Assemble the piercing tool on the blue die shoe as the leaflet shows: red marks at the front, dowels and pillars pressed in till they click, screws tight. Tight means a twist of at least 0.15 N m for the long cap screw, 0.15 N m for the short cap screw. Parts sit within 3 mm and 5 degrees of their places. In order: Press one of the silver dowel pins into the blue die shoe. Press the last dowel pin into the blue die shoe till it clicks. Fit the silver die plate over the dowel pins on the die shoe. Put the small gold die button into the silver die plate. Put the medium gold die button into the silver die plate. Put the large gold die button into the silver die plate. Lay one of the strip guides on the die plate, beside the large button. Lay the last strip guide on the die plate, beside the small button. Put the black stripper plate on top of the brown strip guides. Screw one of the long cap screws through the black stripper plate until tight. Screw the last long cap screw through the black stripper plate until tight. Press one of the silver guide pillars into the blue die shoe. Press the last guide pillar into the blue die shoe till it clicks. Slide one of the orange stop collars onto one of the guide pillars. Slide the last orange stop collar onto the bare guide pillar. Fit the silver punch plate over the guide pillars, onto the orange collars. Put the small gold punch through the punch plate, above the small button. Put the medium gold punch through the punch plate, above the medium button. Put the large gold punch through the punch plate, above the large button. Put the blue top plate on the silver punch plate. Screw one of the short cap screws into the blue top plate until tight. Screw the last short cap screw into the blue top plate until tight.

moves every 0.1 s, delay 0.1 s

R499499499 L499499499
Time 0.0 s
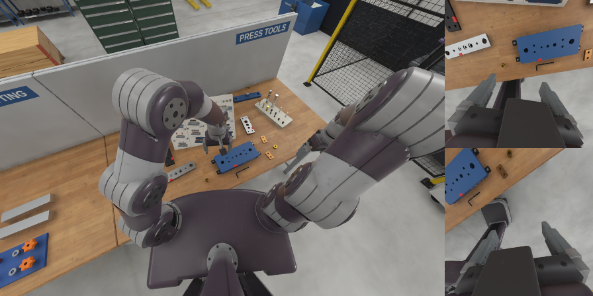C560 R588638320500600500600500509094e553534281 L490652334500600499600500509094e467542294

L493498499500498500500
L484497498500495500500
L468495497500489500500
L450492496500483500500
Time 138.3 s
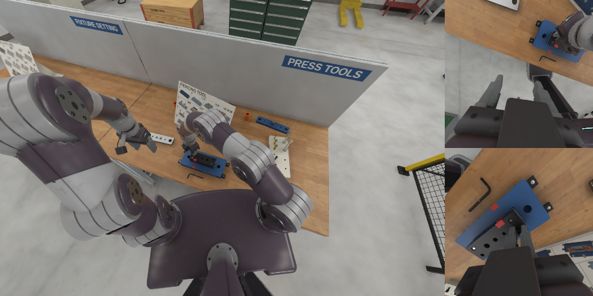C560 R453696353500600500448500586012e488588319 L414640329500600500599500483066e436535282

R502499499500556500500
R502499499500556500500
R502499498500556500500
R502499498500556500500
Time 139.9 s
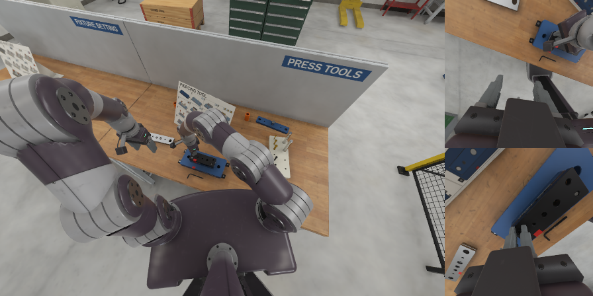C560 R453696353500600500544500410012e487588319 L413640329500600500599500483066e435536282

R501498498500556500500
R501498498500557500500
R501498498501552500500
R501498498501533500500
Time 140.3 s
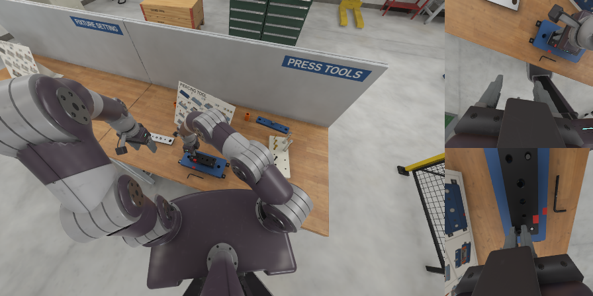C560 R453696353500600500464500407012e487588319 L413640329500600500599500483066e435536282

R501498499500512500500
hold
hold
R501498499500500500510
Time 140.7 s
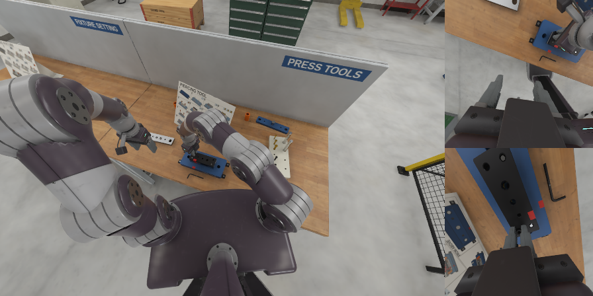C560 R453696353501600500446500416012e487588319 L413640329500600500599500483066e435536282

R501498499500500500508
R501498498500499500500
R501500499500492500500
R501500499500482500500
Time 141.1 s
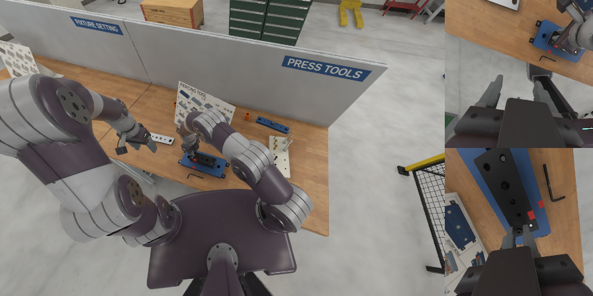C560 R453696353501600500448500415020e487588319 L413640329500600500599500483066e435536282

R501500499500467500500
R501500499500453500500
R501499499500446500500
R501499499500446500500
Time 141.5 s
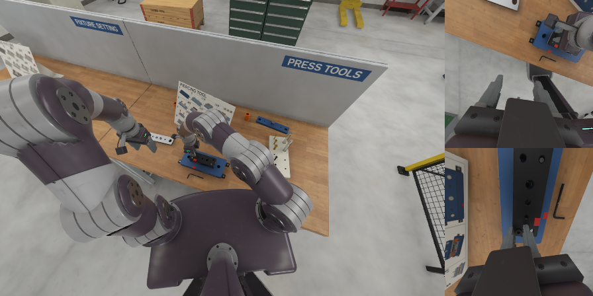C560 R453697353501600500500500400020e487589319 L413640329500600500599500483066e435536282

R501499499500446500500
R501499499499445500500
R501499499499445500500
R501499500500445500500
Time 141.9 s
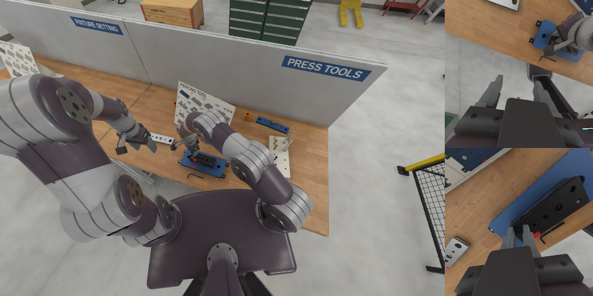C560 R453697353501600500572499431020e487589319 L413640329500600500599500483066e435536282

R501499500500445500500
R501498499500445500500
R502499499500445500500
R501499499499446500500
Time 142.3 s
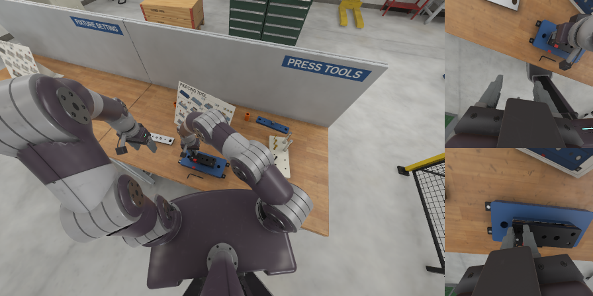C560 R453696353500600500600500505020e487589319 L413640329500600500599500483066e435536282

R501499499499445500500
R501499499500446500500
R501499499500446500500
R501499499500445500500
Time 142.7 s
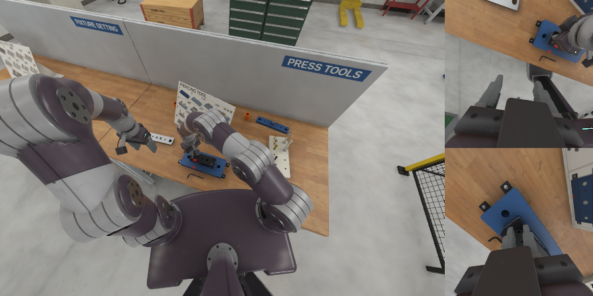C560 R453697353500600500565500576020e487589319 L413640329500600500599500483066e435536282

R501499499500445500500
R501499499500445500500
R501499499500445500500
R501499499500449500500
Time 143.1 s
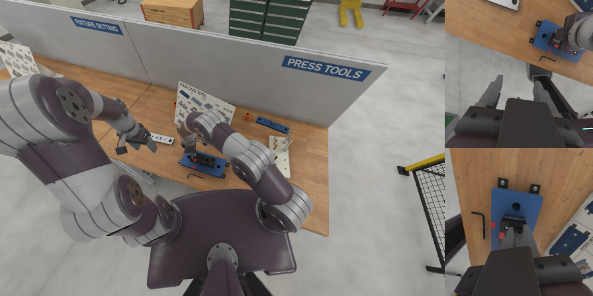C560 R453697353500600499489501599020e487589319 L413640329500600500599500483066e435536282

R501499499500468500500
hold
hold
R501499500501500500480
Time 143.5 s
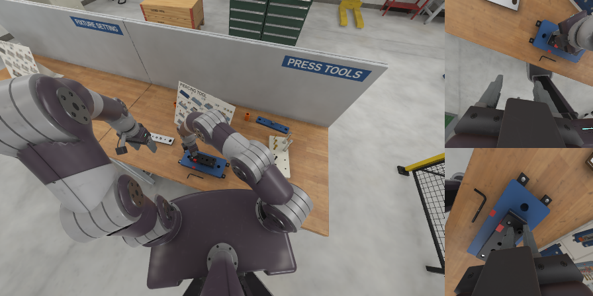C560 R453697353501600499452501588020e487589319 L413640329500600500599500483066e435536282

hold
hold
hold
R502499498500504500500
R502499498500521500500
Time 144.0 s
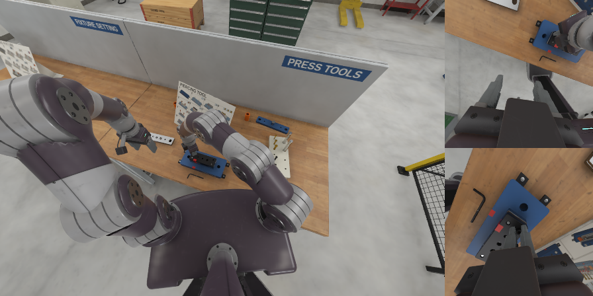C560 R453697354501600500452500588012e487589319 L413640329500600500599500483066e435536282

R502499498500540500500
R502499498500550500500
R502499498500552500500
R502499498500551501500
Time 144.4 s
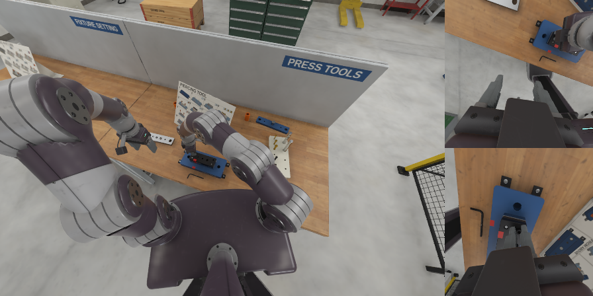C560 R453697353501600500509500600012e488589319 L414640329500600500599500483066e436536281

R502499498500551500500
R502499498500552500500
R502498498500552500500
R501498498500551500500
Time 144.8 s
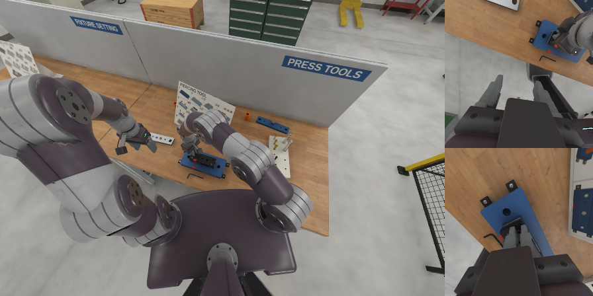C560 R453697353500600500568500573012e488589319 L414640329500600500599500483066e435536282

R501498498500552500500
R501498498500552500500
R501498498500551500500
R501498498500552500500
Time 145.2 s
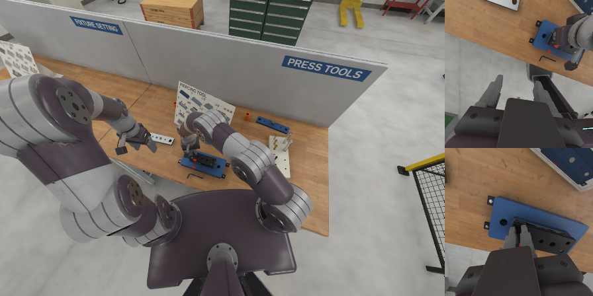C560 R453697353500600500600500506012e488589319 L413640329500600500599500483066e435536281

R501498498500552500500
R501498499500552500500
R502498499501551500500
R502499499501551500500
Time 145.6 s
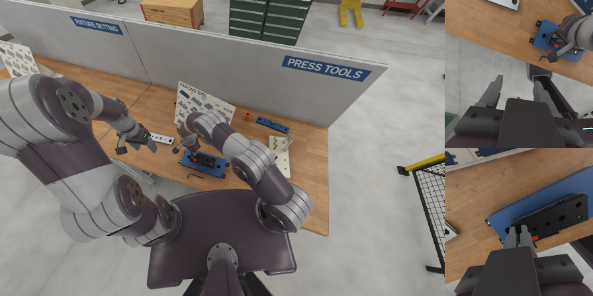C560 R453697353500600499577499436011e488589319 L414640329500600500599500483066e435536282

R502499499500551500500
R502499498500553500500
R502499498500550500500
R502499498500531500500
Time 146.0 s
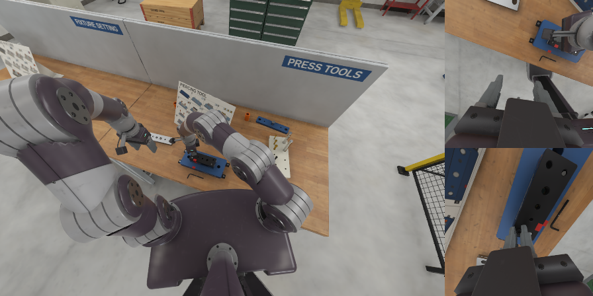C560 R453697353501600500512500401012e488589319 L414640329500600500599500483066e435536282

R501499498500511500500
R501499498500502500500
hold
R501499498500504500500
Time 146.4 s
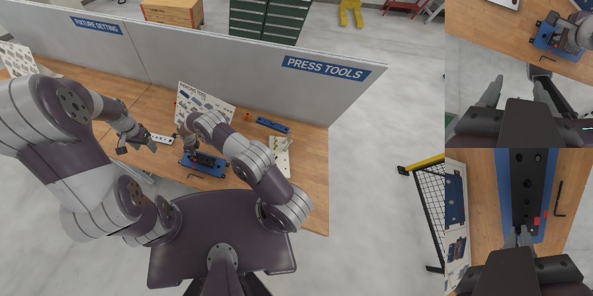C560 R453697353501600500484500401012e488589319 L413640329500600500599500483066e435536282

R501499498500522500500
R501499498500539500500
R501499498500531500500
hold
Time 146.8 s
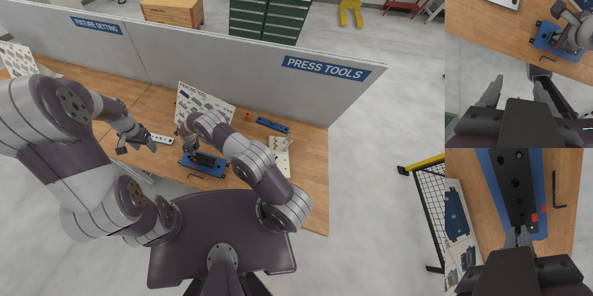C560 R453697353501600499455500411011e488589319 L413640329500600500599500483066e435536282

hold
hold
R501499499500500500510
R501499499501500500509
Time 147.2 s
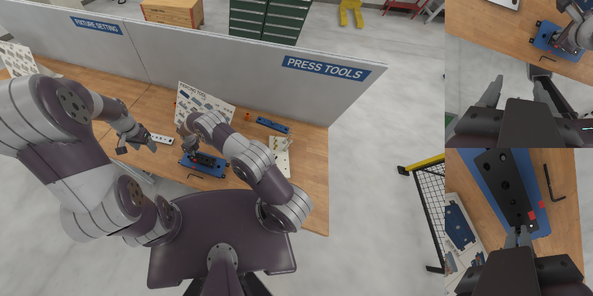C560 R453697353501600499446500416011e488589319 L413640329500600500599500483066e435536282

hold
hold
R502495499500500500510
R503490499
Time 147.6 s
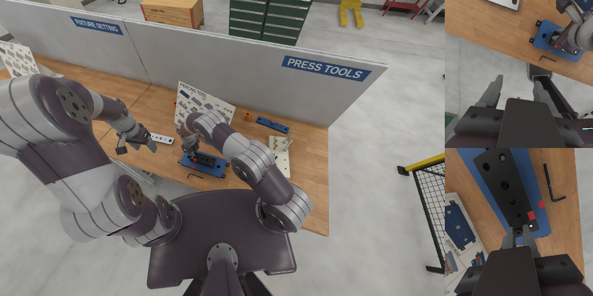C560 R453696353501600500446501416020e488589319 L413640329500600500599500483066e435536282

R511489496500492500500
R524493491500480500500
R537496487500469500500
R547498485499461500500e518476504 Le500501501
